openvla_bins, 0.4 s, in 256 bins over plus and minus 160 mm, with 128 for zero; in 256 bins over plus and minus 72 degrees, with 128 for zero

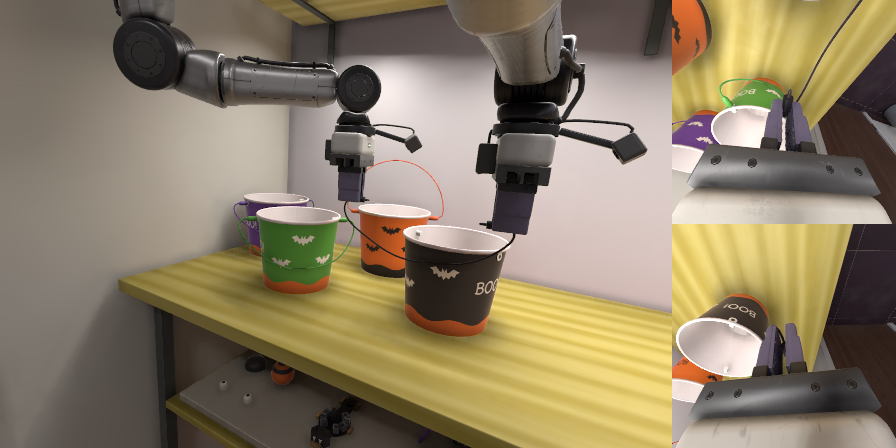R 216 -3 436, -6 98 21, -36 17 -92, 8. L 26 -53 625, -6 98 20, -33 17 -93, 9. Base. Camera 275, 6 -98 -21

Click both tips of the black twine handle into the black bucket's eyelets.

139 138 138 125 177 138 1 155 139 140 125 178 139 0 128 128 128
